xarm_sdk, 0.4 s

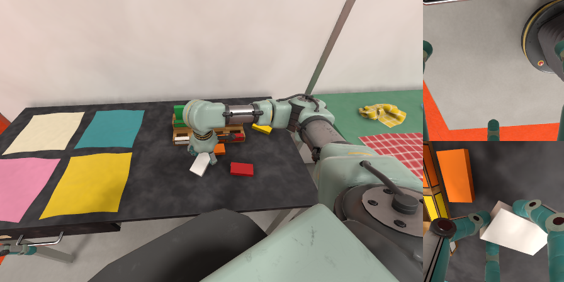R 474 -221 896, 17 -13 -98, -53 83 -20, 39, tips 0 -13 147, 31 16 149, -30 16 149. L 378 380 951, 0 0 -100, 0 -100 0, 142, tips 0 82 147, 71 -41 147, -71 -41 147. Base. Head -28 49. Camera 94 -36 1449, 58 -32 -75, -48 -88 0
right.set_servo_cartesian([473.9, -220.6, 895.6, -168.2, 3.9, -146.7])
right.set_gripper_position(231)
right.move_thumb(0.0, -12.9, 146.9)
right.move_index(31.2, 15.9, 149.4)
right.move_middle(-30.2, 15.6, 149.4)
left.set_servo_cartesian([378.1, 379.5, 951.2, 179.7, -0.1, 0.0])
left.set_gripper_position(850)
left.move_thumb(0.0, 82.0, 146.6)
left.move_index(71.1, -41.0, 146.5)
left.move_middle(-71.1, -41.1, 146.5)
base.move(0.0, 0.0, 0.0)
head.move(-28.5, 48.7)

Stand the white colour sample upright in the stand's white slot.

right.set_servo_cartesian([514.9, -212.9, 921.2, -151.9, 5.6, -139.1])
right.set_gripper_position(142)
right.move_thumb(0.0, -9.7, 145.6)
right.move_index(19.4, 11.8, 146.6)
right.move_middle(-19.2, 12.4, 147.0)
left.set_servo_cartesian([378.0, 379.4, 951.2, 179.8, -0.1, 0.0])
